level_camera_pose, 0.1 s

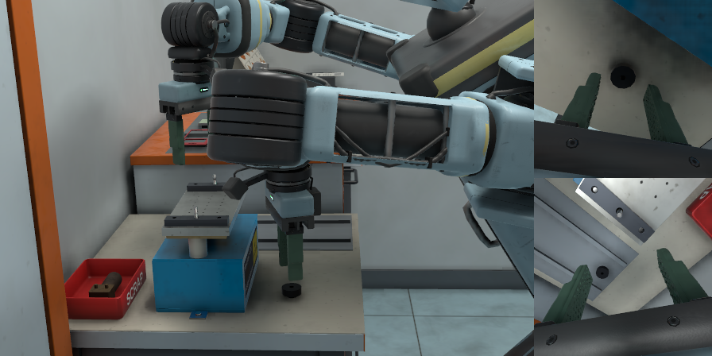R -126 305 1241, -1 100 0, -67 -1 -74, 70. L 19 439 1068, 0 100 0, -21 0 98, 47. Base. Camera 1290, -1 27 96, 100 4 0
R468576560499600500433499426070 L505610517500600500479500598047 B500500500

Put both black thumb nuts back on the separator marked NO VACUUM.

R466576573499600501467500405047 L505610517500600501479499598047
